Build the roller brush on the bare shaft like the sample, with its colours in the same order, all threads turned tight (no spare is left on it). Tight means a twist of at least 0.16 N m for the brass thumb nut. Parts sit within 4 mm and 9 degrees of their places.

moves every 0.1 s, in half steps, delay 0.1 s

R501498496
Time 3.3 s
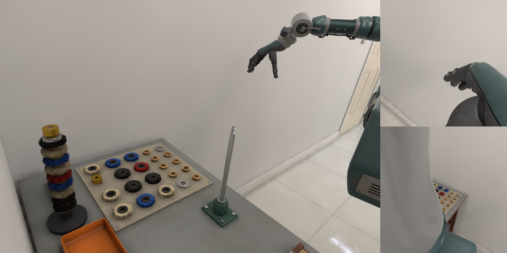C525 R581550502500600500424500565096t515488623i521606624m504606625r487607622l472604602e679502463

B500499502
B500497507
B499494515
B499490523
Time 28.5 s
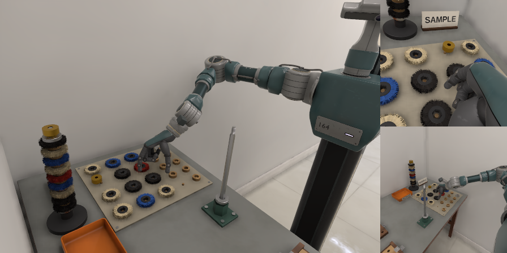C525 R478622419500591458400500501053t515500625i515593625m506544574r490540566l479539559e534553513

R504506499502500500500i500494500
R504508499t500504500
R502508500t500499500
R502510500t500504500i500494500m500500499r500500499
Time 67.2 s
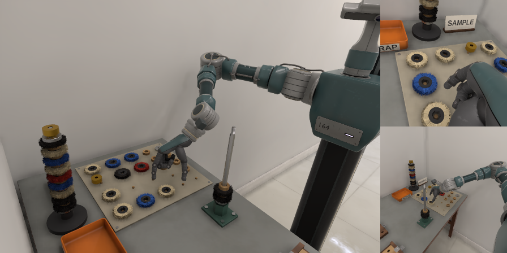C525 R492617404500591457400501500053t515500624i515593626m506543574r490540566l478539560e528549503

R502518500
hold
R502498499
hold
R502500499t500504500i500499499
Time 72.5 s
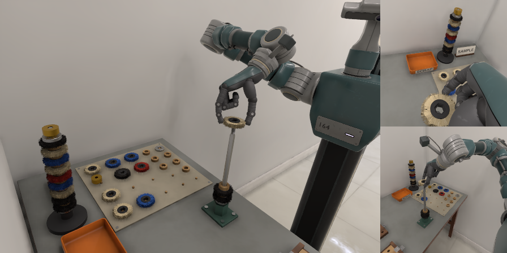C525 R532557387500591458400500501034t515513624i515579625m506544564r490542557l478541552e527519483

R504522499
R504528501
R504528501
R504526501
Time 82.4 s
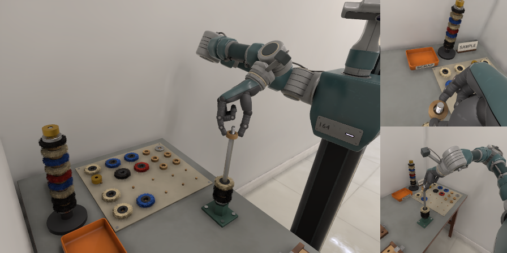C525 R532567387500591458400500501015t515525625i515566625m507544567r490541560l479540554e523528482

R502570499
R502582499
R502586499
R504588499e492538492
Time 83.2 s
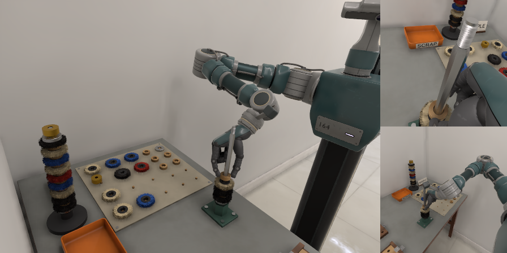C525 R532599387500590457400500501015t515525625i515566625m507544567r490541560l479540554e520542479

hold
hold
hold
R502500499t500502500i500498500
Rt499500500i500500501
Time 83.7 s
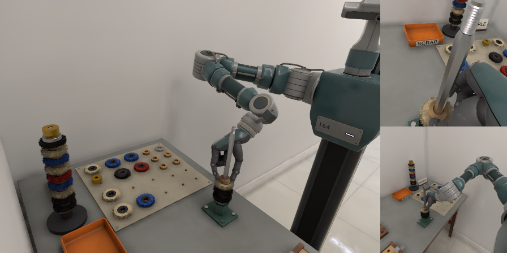C525 R531601387500590457400500501015t516525625i515566625m507544567r490541560l479540554e520544479

R502498499t500499500i500501500
R503498503t500498500i500502500
R502496517t500497500i500503500
R497490536t500497500i500503500
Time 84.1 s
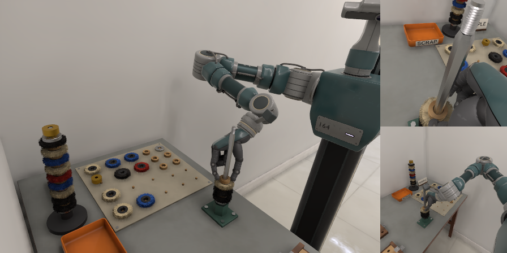C525 R531601387500591457400500501018t516523625i515568626m507544567r490541560l479540554e520544479

R478488554t500493500i500508500m500500503r500500502l500500502
R453492563t500489500i500513500m500499505
R430502550t500485500i500517500m500500505r500500503
R412512530t500484500i500517500m499500504l500500502
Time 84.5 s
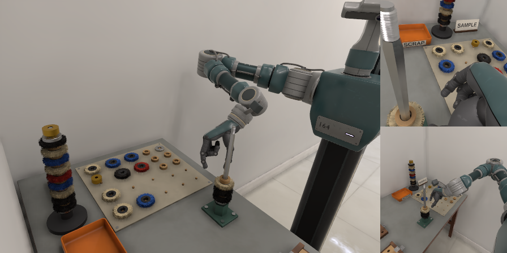C525 R524599399500590457400500501033t515514625i515579626m507543571r490541562l478540556e524545495

R402522502r500500502
R403526486r500500502l500500502e499502496
R405528476
R405526474501502502500r500499501
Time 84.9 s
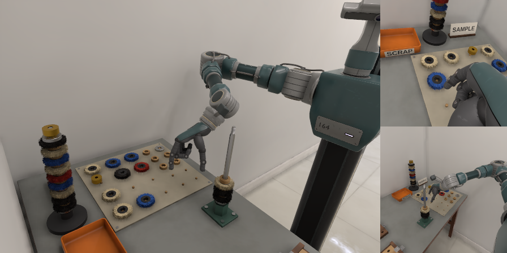C525 R505604400501591458400501501053t515500625i515593626m506544574r490541564l478540558e527547502

R405530474r500499501l501499501
R407534475500500502500
R425546479
R446556484
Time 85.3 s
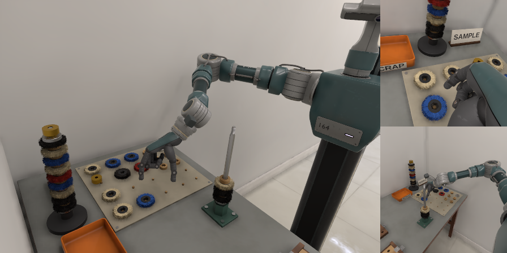C525 R481612394500591458400500501053t515500625i515593626m506544574r490540566l479539559e524549494

R471554491e489514468
R491540496
R501520496
R502506499
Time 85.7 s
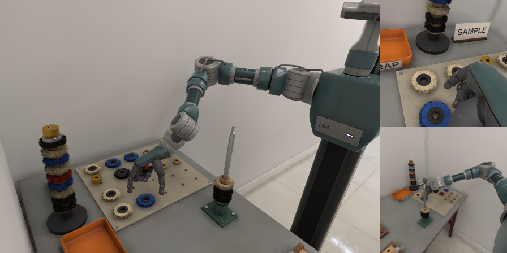C525 R475622392500591458400500501053t515500625i515593626m506544574r490540566l479539559e522551489

hold
hold
R502510499t500503500i500497500
R502522499
R502528500i500497500
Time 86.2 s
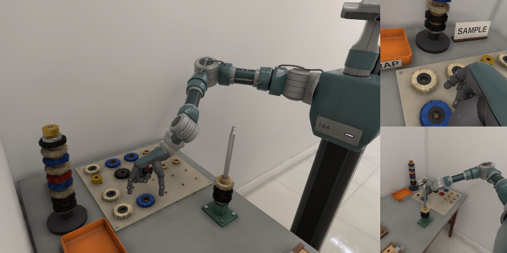C525 R475622392499591458400500501053t515500625i515593626m506544574r490540566l479539559e521552488

R502526500t499502500i499497500
R502518499i499497500
R502510499t500502500i500497500
hold
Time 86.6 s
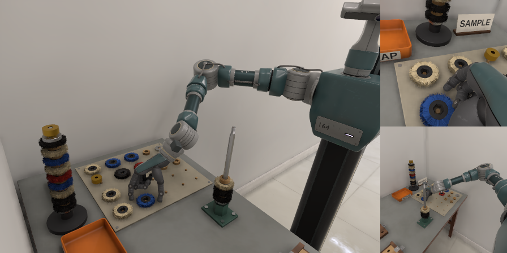C525 R475629392500591458400500501047t515504625i515588626m506544574r490540566l479539559e521555487

R504502501
Rt500502500
hold
Ri500497500
Rt500502500
Ri500497500
Ri500496500
Rt499502500
R504500501t499503500i500496500
Ri500496500
Ri499496500
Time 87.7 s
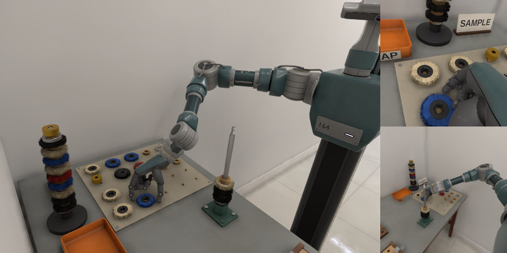C525 R475629392499591458400500501041t516507625i516583626m506544574r490540566l479539559e521555487

Rt499502500i499496500
Rt499502500i499495500
R502500500t500503500i500495500
R502490500i500495500
R504474499t500499500i500498500
R502446499t500503499i501495499m500500499r500500499l500500499
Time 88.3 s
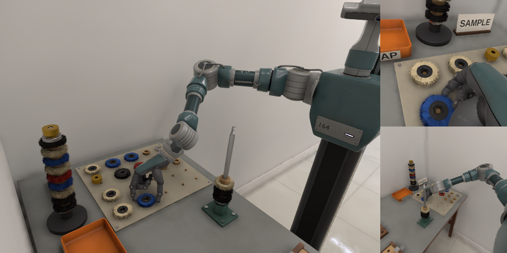C525 R475629392499591458400500501037t515509625i515578626m506544574r490540566l479539559e521555487

R502424499t500507500i501492499m501500497r500500497l500500497
R506408500t500508500
R511400499t500510500i500492499m500500497r500500497l501501497e507460514
R524400496m500500497r500500497
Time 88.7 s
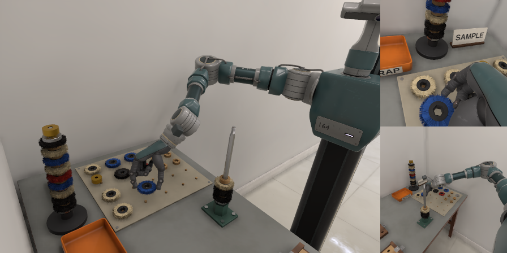C525 R476614392499591458400500501036t515509625i515576625m507544571r490540563l479539557e522550490

R536402495m500500497l501501498
R551408494t501509499m500500497r500500497l500500498
R560414492
R564418491i501491499m500500497r500501497l500500498
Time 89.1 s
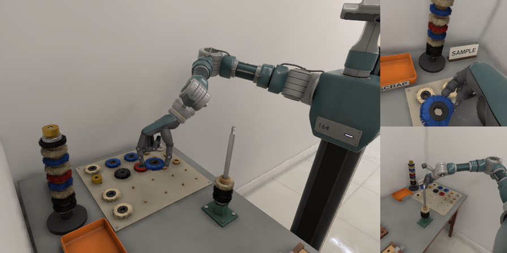C525 R483593391499591458400500501035t515510625i514576625m506544568r490540560l479540554e524542493

R566418492
R568418492
R568418492t500508500m500501498r500501499l500501499e504462491
R568420492e505458489
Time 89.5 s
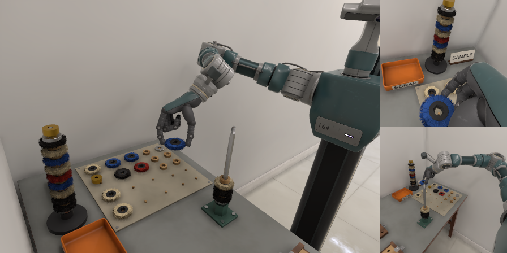C525 R495577390499591458400500501035t515510624i515576625m506544565r490541558l479540552e525536493

R572426491
R583440490
R591454490
R593474490
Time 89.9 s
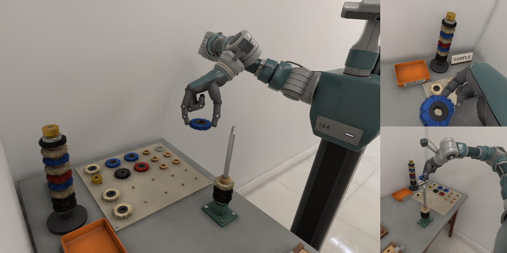C525 R513559388499591458400500501036t515509624i515576625m506545563r490542557l478541552e526527490

R587492491
R568502492
R547504495e504482484
R525502498
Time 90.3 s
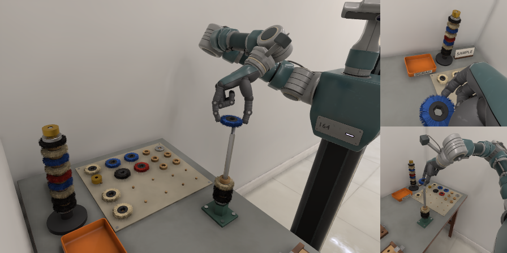C525 R530556387499591458400499501036t515509624i515576625m506545563r490542557l478541552e526522483

hold
hold
hold
R496498501
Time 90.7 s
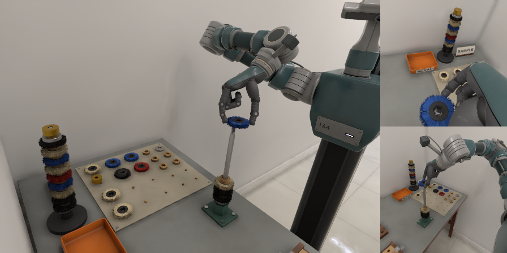C525 R533557387499591458400500501036t515509624i515576625m506545563r490542557l478541552e526520482

R491500502
R494502500
R500506500
R502516499
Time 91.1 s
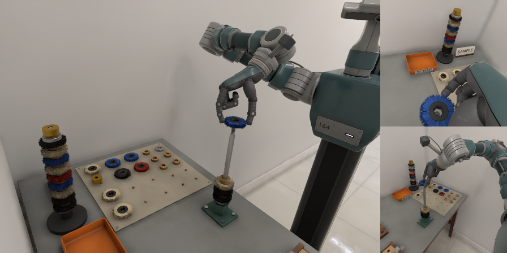C525 R531557387499591458400500501036t515509624i515576625m506545563r490542557l478541552e526521483

R504524499
R504528501
R502528500
R502530500
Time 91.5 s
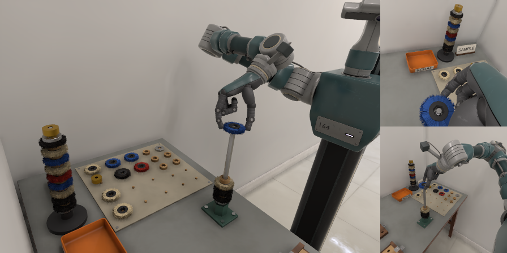C525 R531562387499591458400500501036t515509624i515576625m506545563r490542557l478541552e525523483

R504532499
R504546499
R504562501
R502576500
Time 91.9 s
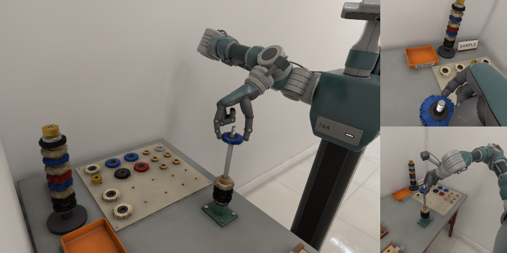C525 R531570387499591458400500501036t515509624i515576625m506545563r490542557l478541552e524526482

R502584500e489532493
R504584499
R504580501500500500500
R504564501
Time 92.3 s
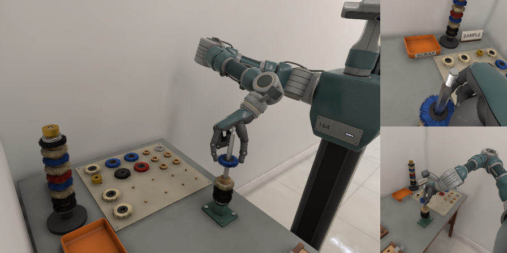C525 R531588387499591458400500501036t515509624i515576625m506545563r490542557l478541552e521533480

R502544500
R502522499
hold
R504500501
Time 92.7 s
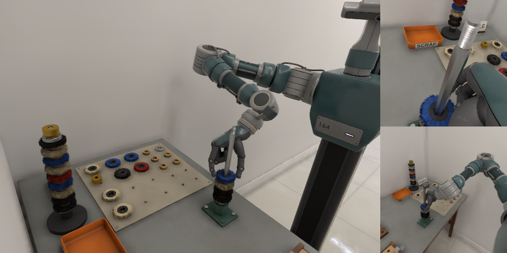C525 R531598386499591458400500501036t515509624i515576625m506545563r490542557l478541552e520539478

hold
Rt499507500i501494500r500501500
Rt499502500i500498500
R502498499t500499500i500501500r500499500
Rt500498500r500499500
Rt500498500i500502500
Rt500498500i500502500
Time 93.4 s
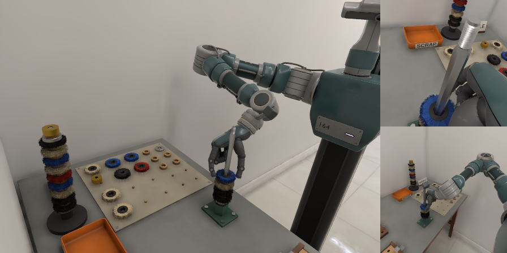C525 R531598387500591458400500501039t515507624i515578626m506545563r490541557l478541552e520539478

R503498503t500495500i500507500m500500502r500500501l500499501
R501494519t500494500i500510500m500499505r500500503l500499504
R496490540t500497500m500498507r500499503l500499503
R474490562t500501500m500499507r500499506
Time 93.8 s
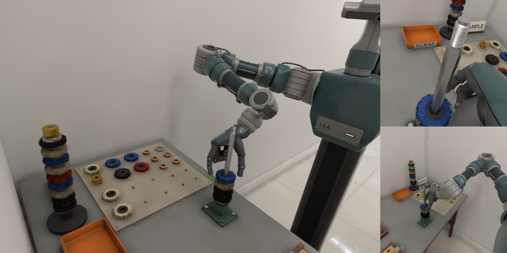C525 R531597389500591458400500501048t515502625i515586626m506544567r491541559l478540554e520539480

R452494575m500500505l501498503
R436502581t500502500m500501503r499500504
R429512579l501499503
R426522574m500500501r500500502
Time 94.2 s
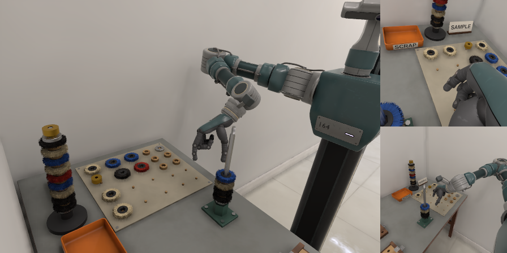C525 R519597406500591458400500501047t515504625i515589626m506544573r490540565l479538557e528544504

R424530572
R424534572l500501501
R424532572
R424532572
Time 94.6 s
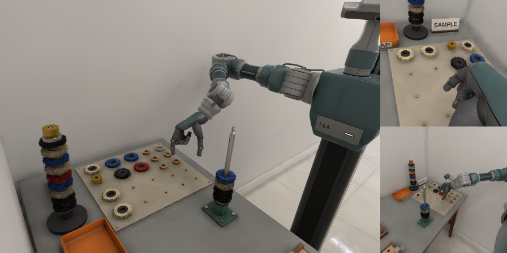C525 R504603420500591458400500501047t515504624i515589626m506543574r490540566l479539559e541551522

R425536570
R437548561
R453560546
R473556526
